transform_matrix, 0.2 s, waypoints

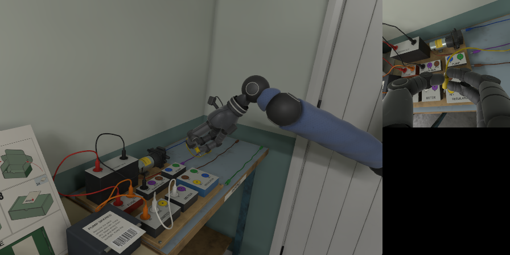R 828 -207 972, 60 -8 -80, -51 -80 -31, 3, tips 0 -15 158, 15 9 160, -15 13 160. Base. Camera 742 553 1304, 13 -94 -33, -98 -16 8
matrix: 0.615 -0.514 0.598 0.828 -0.594 -0.801 -0.077 -0.207 0.518 -0.308 -0.798 0.972; gripper: 0.003; thumb: 0.000 -0.015 0.158; index: 0.015 0.009 0.160; middle: -0.015 0.013 0.160
base: 0.000 0.000 0.000

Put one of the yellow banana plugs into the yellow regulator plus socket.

matrix: 0.662 -0.314 0.680 0.827 -0.403 -0.915 -0.030 -0.178 0.632 -0.254 -0.733 0.955; gripper: 0.000; thumb: 0.000 -0.008 0.155; index: 0.015 0.003 0.157; middle: -0.015 0.007 0.157
